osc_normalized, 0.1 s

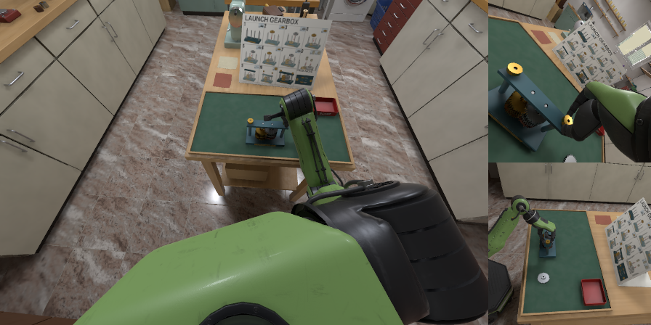R 485 -305 131, -4 -22 -97, 96 -28 2, 8, tips 15 31 124, 16 64 126, 7 44 67, -10 41 59. Base. Camera 110 -19 639, 43 -13 -89, -29 -96 0

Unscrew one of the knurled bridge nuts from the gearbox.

[-0.002, 0.002, 0.000, -0.175, 0.046, 0.265, 1.00, 0.000, -0.017, 0.004, -0.003, 0.014, 0.006, 0.000, 0.000, -0.006, 0.000, 0.000, 0.000, 0.000, 0.000, 0.000]
